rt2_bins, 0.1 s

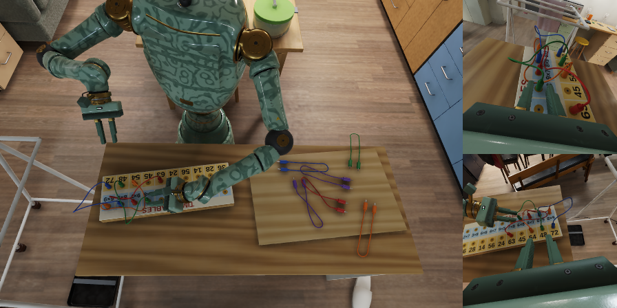R 469 -121 1076, 63 33 -70, 47 -88 1, 25. L 574 58 946, 30 -82 -49, -94 -34 0, 25. Base. Camera 763 375 1849, -45 -12 -89, -33 94 4

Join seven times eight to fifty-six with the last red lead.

0 128 128 128 128 128 128 198 126 133 136 127 127 128 196 128 128 128
